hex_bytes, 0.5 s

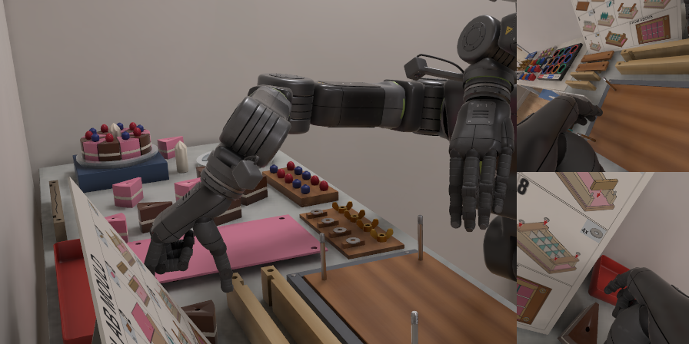R -121 394 849, 0 100 0, -100 0 -9, 59, tips 15 -4 124, 15 97 125, 6 43 74, -10 40 66, -22 39 60. L 256 323 896, 0 100 0, 41 0 91, 96, tips 15 12 123, 21 -106 124, 4 -106 125, -13 -107 122, -28 -104 102. Base. Camera 1337, -2 28 96, 100 7 0

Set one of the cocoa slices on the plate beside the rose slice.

7F380B90F8157E47FE72A7FF83980C7FF7CE80C8008008008008008008008008007FD8037FF800800800000800800800800800800800800800800800800800800800800800800
